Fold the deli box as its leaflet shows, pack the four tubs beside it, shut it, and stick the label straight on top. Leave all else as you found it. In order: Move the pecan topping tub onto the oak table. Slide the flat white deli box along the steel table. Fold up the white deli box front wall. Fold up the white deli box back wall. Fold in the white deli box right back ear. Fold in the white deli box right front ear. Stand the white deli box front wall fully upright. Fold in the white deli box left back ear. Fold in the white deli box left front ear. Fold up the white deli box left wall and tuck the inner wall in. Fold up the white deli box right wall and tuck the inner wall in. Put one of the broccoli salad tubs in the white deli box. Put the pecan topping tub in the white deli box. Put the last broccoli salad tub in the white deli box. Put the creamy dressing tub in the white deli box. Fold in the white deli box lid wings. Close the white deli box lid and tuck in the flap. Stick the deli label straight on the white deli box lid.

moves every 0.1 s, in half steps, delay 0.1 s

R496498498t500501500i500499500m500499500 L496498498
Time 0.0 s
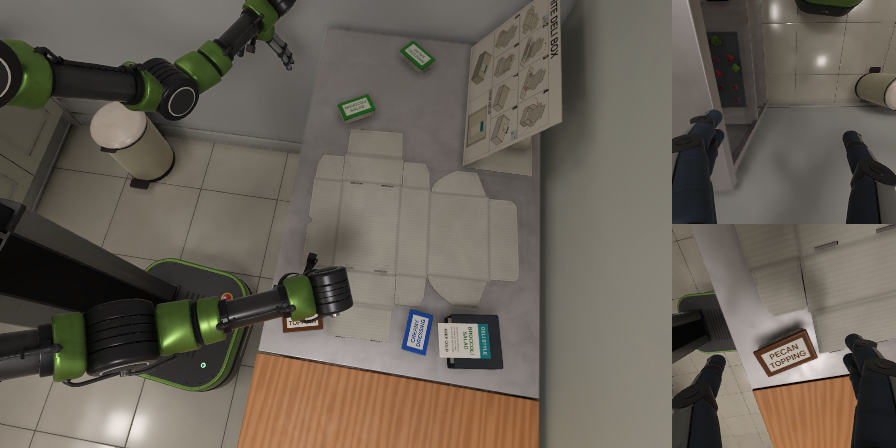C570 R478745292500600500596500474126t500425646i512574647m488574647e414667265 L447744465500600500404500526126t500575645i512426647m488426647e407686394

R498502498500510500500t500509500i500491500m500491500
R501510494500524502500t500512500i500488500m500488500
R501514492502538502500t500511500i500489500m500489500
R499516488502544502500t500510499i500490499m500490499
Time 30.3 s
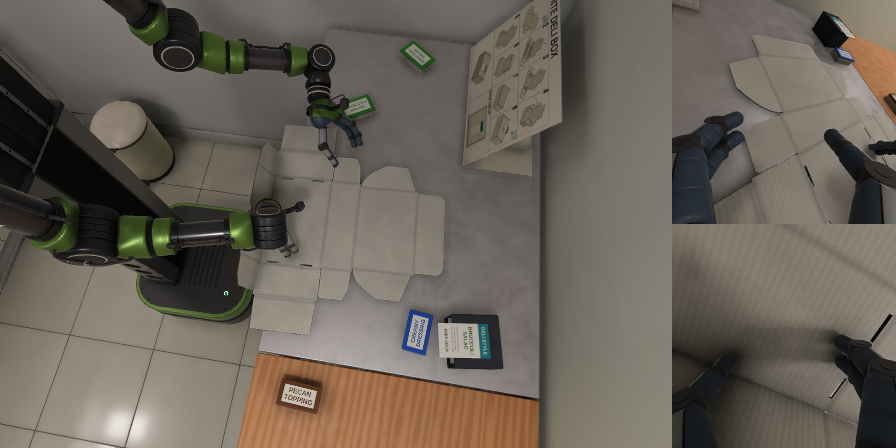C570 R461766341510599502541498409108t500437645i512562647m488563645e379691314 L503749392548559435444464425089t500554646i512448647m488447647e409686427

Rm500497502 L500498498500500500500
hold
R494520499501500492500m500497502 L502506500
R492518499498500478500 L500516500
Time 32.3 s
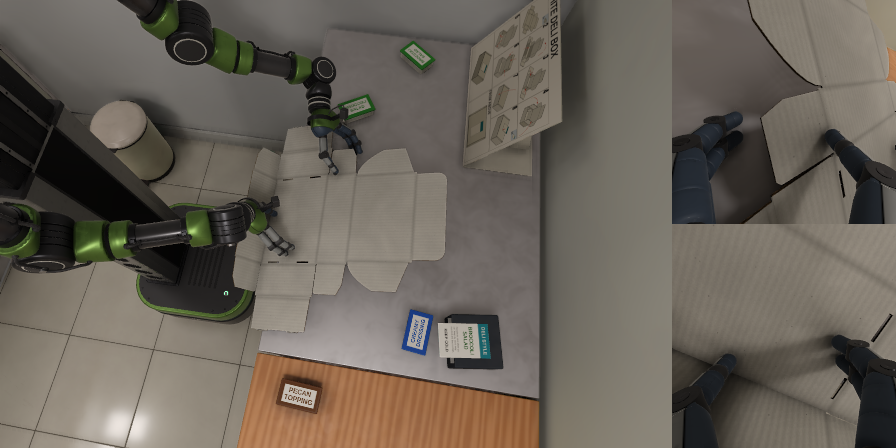C570 R459766342547588497537478410107t500438645i512560647m488565646e357693311 L503760390549559435444464425090t500554646i512447647m488447647e417683429

Rt500500501i500501500 L487504416505508492500
L487504416505510492500
L489504418505512492500
L485506418507516493500
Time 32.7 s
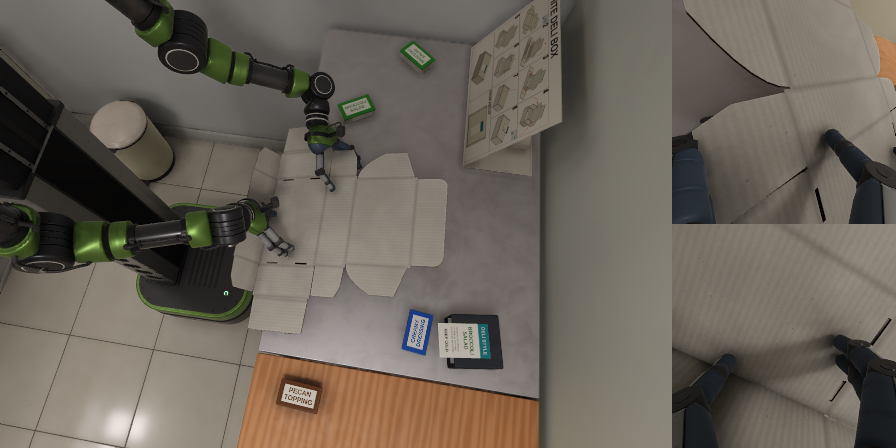C570 R458766342546589498537478410108t500438646i512561647m488565646e357693311 L501760378548558434439468427092t500554645i512444646m488446647e414684424

R508512497498502500500i500501500 L483508420507518493500i500504501
R512514497501502510500t500503501i500499500m500495501 L480510443509522487500i500505501m500503500
R517518496503502525500t500506501i500498500m500493501 L477510469510528479500m500504501
R521518496504500535500t500507501i500496500m500491502 L475512489513532473500i500506501m500505501
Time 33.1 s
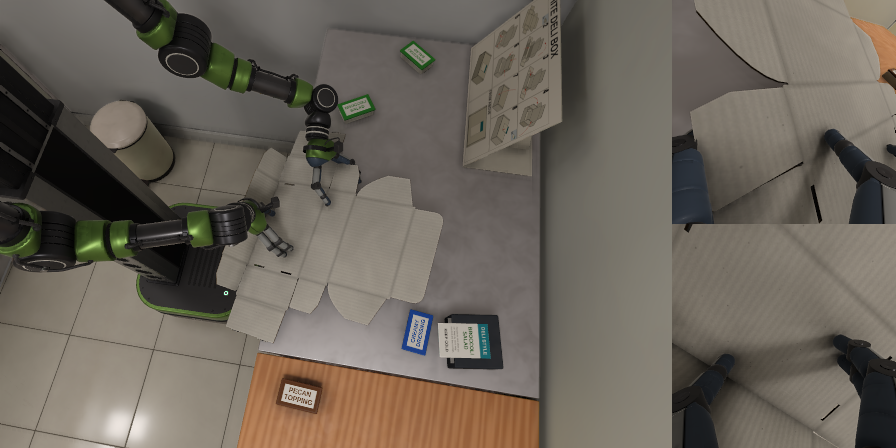C570 R458766342541591498538481409111t500436645i512562647m488567645e360693312 L499760368543558431428477435093t500554645i512443645m488444646e417683420

R521520496506500541500 L474510499513534471500i500507502m500505502
R521524494507500543500t500505501i500497501m500491502 L475510503513532471500i500509502m500505501
R519526494508500541500t500504501m500492502 L477508508513534471500i500508502m500501500
R515526496507500529500i500498501m500493502 L479506512513534471500m500499500
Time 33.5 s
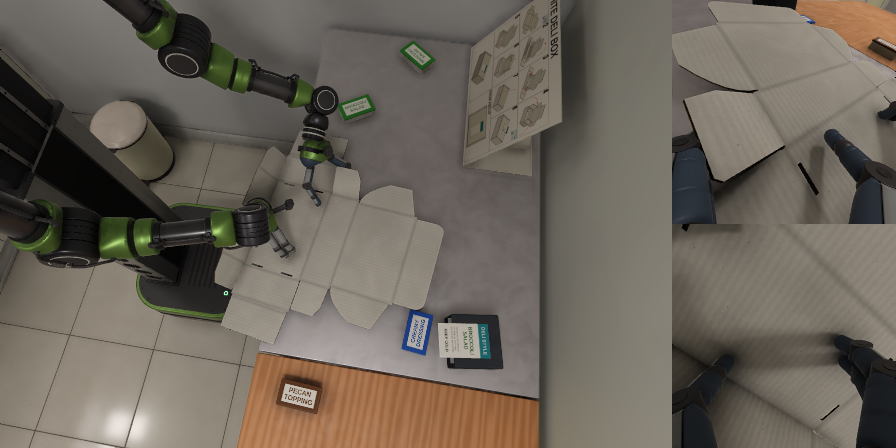C570 R459766341518598500541493409112t500435644i512561646m488566645e374692314 L494761368539556427414494450087t500554646i512449647m488449647e416683420

Rt500504501i500499501 L476504515511534471500
Ri500500501m500495502 L470502517511532469500
Rt500504502 L464500518511532469500
L462502518511532471500i500502500
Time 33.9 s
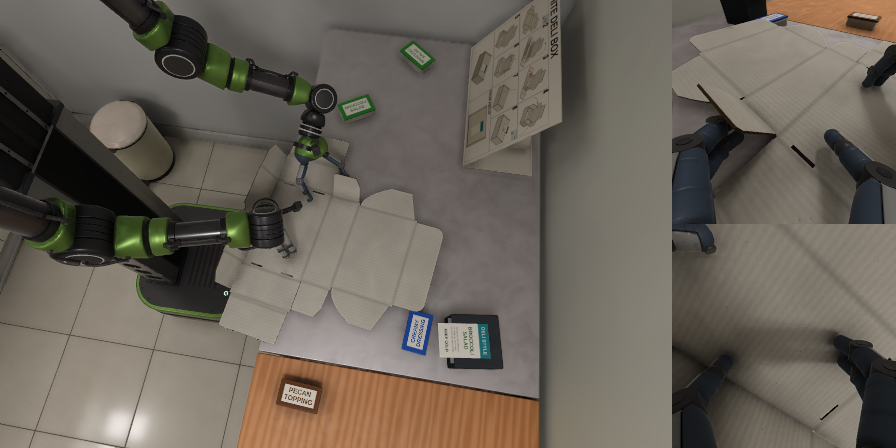C570 R460766341511599501541496409112t500435644i512561646m488566645e378691314 L490761370535555424407510465088t500554646i512449647m488448647e414684420

Rt500503502 L462504516511530471500
Rt500503501 L468510515511526475500
L477514511509522477500i500501500
Ri500501501 L487522509508516483500
